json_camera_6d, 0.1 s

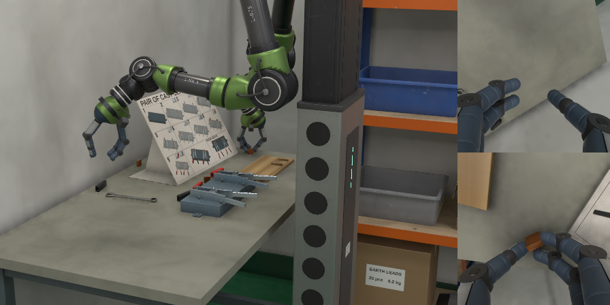R 81 -19 2662, -6 89 46, -100 -6 0, 10, tips 0 -16 145, 12 17 147, -12 6 145. L -329 -1 1894, -26 91 32, -86 -7 -51, 34, tips 0 26 146, 12 -25 147, -12 -25 147. Base. Camera 1549, 0 -96 -28
{"right": {"position": [0.081, -0.019, 2.662], "rotation": [-0.033, 0.456, -0.889, -0.998, -0.065, 0.004], "gripper": 0.010, "thumb": [0.000, -0.016, 0.145], "index": [0.012, 0.017, 0.147], "middle": [-0.012, 0.006, 0.145]}, "left": {"position": [-0.329, -0.001, 1.894], "rotation": [0.443, 0.401, -0.802, -0.859, -0.065, -0.508], "gripper": 0.034, "thumb": [0.000, 0.026, 0.146], "index": [0.012, -0.025, 0.147], "middle": [-0.012, -0.025, 0.147]}, "base": [0.000, 0.000, 0.000]}

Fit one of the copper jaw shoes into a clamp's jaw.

{"right": {"position": [0.081, -0.019, 2.663], "rotation": [-0.033, 0.456, -0.889, -0.998, -0.065, 0.004], "gripper": 0.000, "thumb": [0.000, -0.004, 0.140], "index": [0.012, 0.006, 0.143], "middle": [-0.012, -0.001, 0.142]}, "left": {"position": [-0.329, -0.001, 1.894], "rotation": [0.444, 0.402, -0.801, -0.859, -0.064, -0.508], "gripper": 0.034, "thumb": [0.000, 0.026, 0.146], "index": [0.012, -0.025, 0.147], "middle": [-0.012, -0.026, 0.147]}, "base": [0.000, 0.000, 0.000]}
